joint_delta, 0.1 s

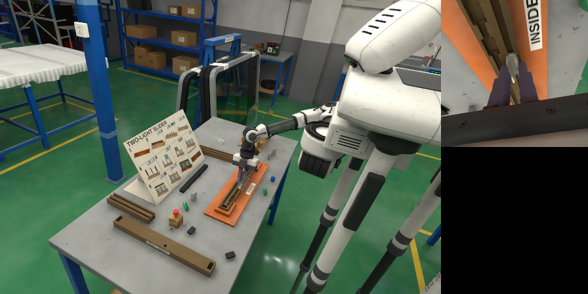R joints 96 97 -109 132 -81 64 120, 517 -118 64, -6 30 -95, -100 -1 6, 13. Torso joints 687. Base. Camera 257 760 804, 34 -78 -53, -89 -45 9

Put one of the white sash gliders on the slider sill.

R506507488531435472538487 B500500500
